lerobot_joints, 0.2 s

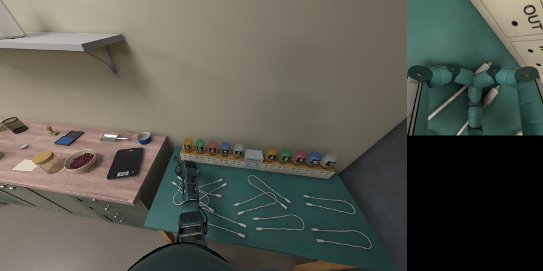R joints 16 25 67 24 -65 75, 619 -156 6, 40 -43 -81, -35 -89 30, 2, tips 0 -10 136, 5 3 132, -10 6 136. Torso joints 720. Base. Head -23 43. Camera 105 -32 801, 68 -28 -68, -39 -92 0
{"j1.pos": 15.7, "j2.pos": 25.1, "j3.pos": 66.7, "j4.pos": 24.3, "j5.pos": -65.1, "j6.pos": 74.9, "grip.pos": 1, "thumb_x.pos": 0.0, "thumb_y.pos": -10.0, "thumb_z.pos": 136.2, "index_x.pos": 5.3, "index_y.pos": 3.1, "index_z.pos": 132.5, "middle_x.pos": -10.0, "middle_y.pos": 5.8, "middle_z.pos": 135.6, "t1.pos": 720.0, "forward.pos": 0.0, "left.pos": 0.0, "turn_left.pos": 0.0, "pan.pos": -22.8, "tilt.pos": 42.9}

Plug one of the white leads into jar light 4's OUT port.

{"j1.pos": 15.6, "j2.pos": 24.6, "j3.pos": 67.8, "j4.pos": 24.4, "j5.pos": -65.4, "j6.pos": 75.2, "grip.pos": 7, "thumb_x.pos": 0.0, "thumb_y.pos": 9.7, "thumb_z.pos": 117.9, "index_x.pos": -14.9, "index_y.pos": -8.5, "index_z.pos": 111.6, "middle_x.pos": 14.6, "middle_y.pos": -8.5, "middle_z.pos": 109.2, "t1.pos": 719.8, "forward.pos": 0.0, "left.pos": 0.0, "turn_left.pos": 0.0, "pan.pos": -22.8, "tilt.pos": 42.9}
